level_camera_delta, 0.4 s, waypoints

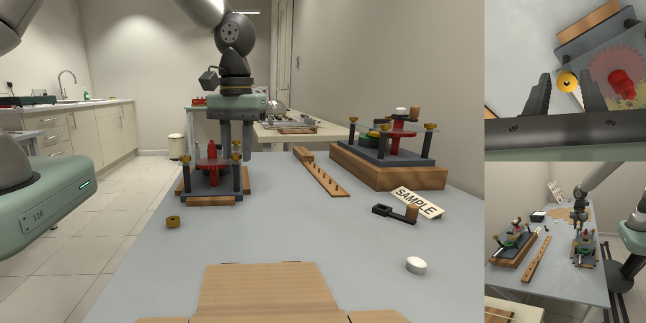R -13 130 508, 0 100 0, -91 0 41, 34. Base. Camera 1029, 0 28 96, 100 1 0

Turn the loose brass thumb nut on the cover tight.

R500500500501391500500 B500500500
